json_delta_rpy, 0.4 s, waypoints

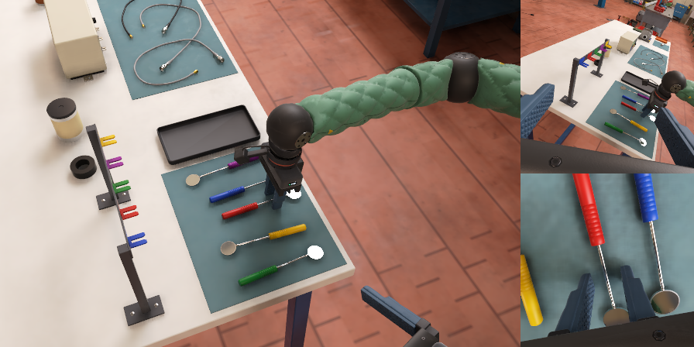R 801 165 868, 8 11 -99, 84 -54 0, 30. L 494 507 1229, 93 -24 -28, -24 -97 5, 110. Camera 425 744 1786, 37 -52 -77, -82 -58 0

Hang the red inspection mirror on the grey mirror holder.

{"right": {"position": {"x": -0.7, "y": -0.1, "z": -2.7}, "rotation": {"roll": 0.4, "pitch": 0.2, "yaw": 0.0}, "grip": 0.00}, "left": {"position": {"x": -0.1, "y": -0.2, "z": 0.2}, "rotation": {"roll": 0.0, "pitch": -0.1, "yaw": 0.0}}}
